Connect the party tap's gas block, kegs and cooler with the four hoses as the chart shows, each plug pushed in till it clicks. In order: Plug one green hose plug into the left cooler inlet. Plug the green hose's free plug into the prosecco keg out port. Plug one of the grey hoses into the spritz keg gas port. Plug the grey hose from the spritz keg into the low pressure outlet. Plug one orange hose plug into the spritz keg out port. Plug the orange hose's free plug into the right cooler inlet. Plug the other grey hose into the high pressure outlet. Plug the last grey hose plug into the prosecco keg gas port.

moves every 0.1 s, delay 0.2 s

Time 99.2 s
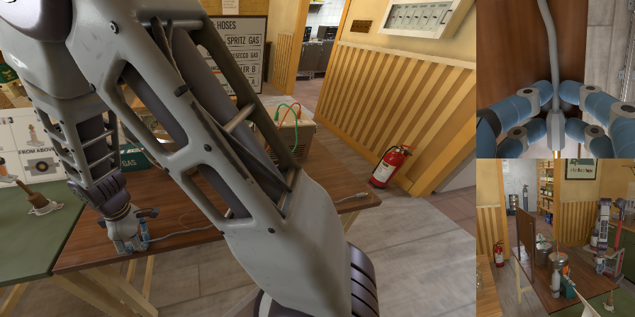C538 R426633317500600500523500403002t519492648i518510647m482514646r482486646e472490296 E465538

R500492504500500502500m500456468
R497481510502498503500i500453462
R494472517505495502500
R490464526510489500500
R487460534514483497500
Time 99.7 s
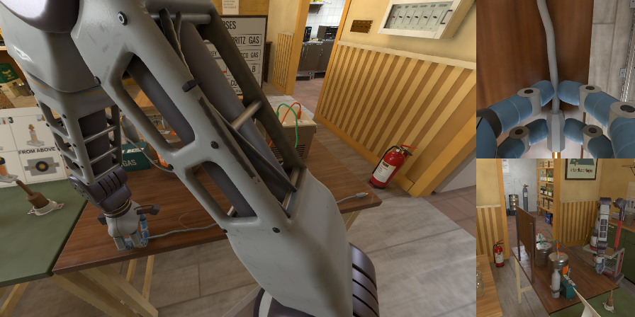C538 R425627320497600503525503403001t519492648i518509647m482513645r482487646e477486295 E465538

R483461539517480493500
R481466541518479490500
R480471541520479488500
R481475540521480487500
R480481538521482485500
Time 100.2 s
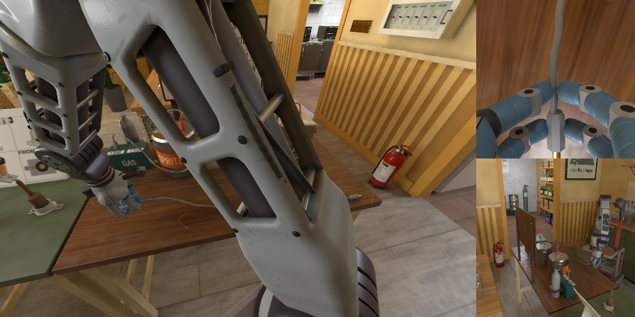C538 R417608340502596528556522420001t519492648i518509647m482513645r482487646e479484293 E465538

R481484537522483484500
R480487535522484484500
R480488534523485484500
R480490535523486483500
R481491536524487483500t500537474
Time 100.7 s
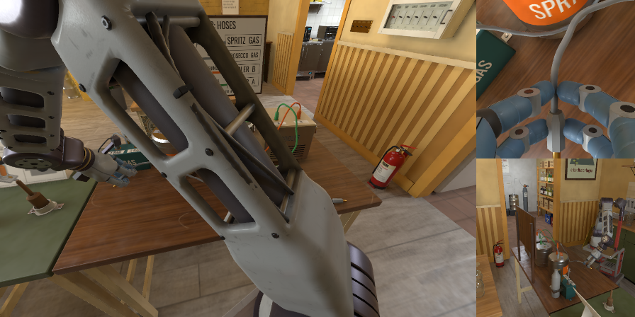C538 R408598361511577563584527452001t519492648i518509647m482513645r482487646e468492294 E465538

R481493537524488483500
R481495538525489484500
R481496542526489484500
R482498547526490485500
R484501551525492487500
